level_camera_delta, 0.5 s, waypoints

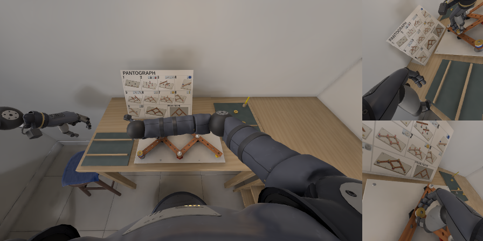R -108 570 334, 0 100 1, 63 0 78, 22, tips 15 29 124, 24 66 126, 6 66 125, -10 42 56, -22 42 51. L -474 490 311, 0 100 0, -56 0 -83, 41, tips 15 -19 124, 24 -75 125, 6 -75 125, -10 -40 65, -21 -39 59. Base. Head -9 53. Camera 641, 0 80 61, 100 0 0

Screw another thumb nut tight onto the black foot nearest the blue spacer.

R500500500500469499508t500495500i500503500m500503500r500498506l500498504 L501500500500500500501t500500500i500500500m500500500r500500500l500499499 B500500500
